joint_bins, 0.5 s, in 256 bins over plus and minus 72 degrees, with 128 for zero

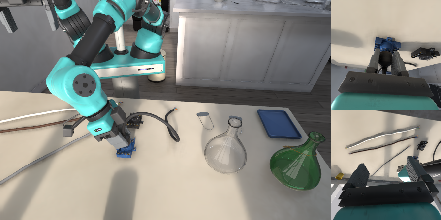R joints -18 18 103 -21 67 27, 548 -217 1138, 0 0 -100, 0 100 0, 94. L joints -27 71 61 -44 72 125, 769 -26 887, 9 40 -91, -97 23 0, 31. Camera 1156 9 1283, -76 18 -62, 22 98 1

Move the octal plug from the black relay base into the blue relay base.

128 128 128 128 128 128 255 129 130 128 128 126 129 0
